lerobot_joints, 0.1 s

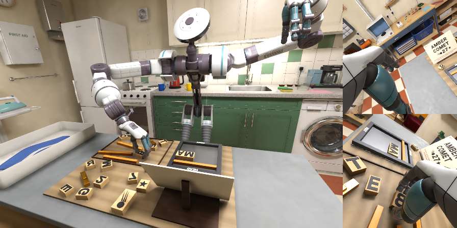R joints 115 54 -110 104 109 -36 -40, 671 -157 856, 0 3 -100, 26 96 3, 40, tips 21 28 153, 30 88 154, 6 89 154. L joints 41 105 18 117 101 -80 32, 535 450 1346, 0 0 -100, -100 0 0, 119, tips 21 14 152, 30 -130 154, 6 -130 154. Torso joints 449. Base. Camera 1287 231 1288, -90 -31 -32, -31 95 -5
{"right_j1.pos": 115.0, "right_j2.pos": 54.4, "right_j3.pos": -110.3, "right_j4.pos": 104.4, "right_j5.pos": 109.4, "right_j6.pos": -35.9, "right_j7.pos": -39.7, "right_grip.pos": 34, "right_thumb_x.pos": 21.3, "right_thumb_y.pos": 27.9, "right_thumb_z.pos": 153.1, "right_index_x.pos": 30.3, "right_index_y.pos": 87.9, "right_index_z.pos": 154.5, "right_middle_x.pos": 6.1, "right_middle_y.pos": 88.6, "right_middle_z.pos": 154.1, "left_j1.pos": 41.5, "left_j2.pos": 105.0, "left_j3.pos": 18.4, "left_j4.pos": 117.5, "left_j5.pos": 100.6, "left_j6.pos": -80.3, "left_j7.pos": 31.7, "left_grip.pos": 100, "left_thumb_x.pos": 21.4, "left_thumb_y.pos": 13.5, "left_thumb_z.pos": 151.9, "left_index_x.pos": 29.9, "left_index_y.pos": -129.6, "left_index_z.pos": 153.6, "left_middle_x.pos": 5.7, "left_middle_y.pos": -130.1, "left_middle_z.pos": 154.5, "t1.pos": 449.0, "forward.pos": 0.0, "left.pos": 0.0, "turn_left.pos": 0.0}

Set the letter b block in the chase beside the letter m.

{"right_j1.pos": 115.3, "right_j2.pos": 54.6, "right_j3.pos": -110.2, "right_j4.pos": 104.8, "right_j5.pos": 109.3, "right_j6.pos": -36.2, "right_j7.pos": -39.4, "right_grip.pos": 21, "right_thumb_x.pos": 22.3, "right_thumb_y.pos": 45.4, "right_thumb_z.pos": 149.3, "right_index_x.pos": 29.2, "right_index_y.pos": 76.1, "right_index_z.pos": 151.6, "right_middle_x.pos": 5.6, "right_middle_y.pos": 81.6, "right_middle_z.pos": 152.3, "left_j1.pos": 41.5, "left_j2.pos": 104.9, "left_j3.pos": 18.4, "left_j4.pos": 117.5, "left_j5.pos": 100.6, "left_j6.pos": -80.3, "left_j7.pos": 31.7, "left_grip.pos": 100, "left_thumb_x.pos": 21.4, "left_thumb_y.pos": 13.5, "left_thumb_z.pos": 151.9, "left_index_x.pos": 29.9, "left_index_y.pos": -129.6, "left_index_z.pos": 153.6, "left_middle_x.pos": 5.7, "left_middle_y.pos": -130.1, "left_middle_z.pos": 154.5, "t1.pos": 449.0, "forward.pos": 0.0, "left.pos": 0.0, "turn_left.pos": 0.0}
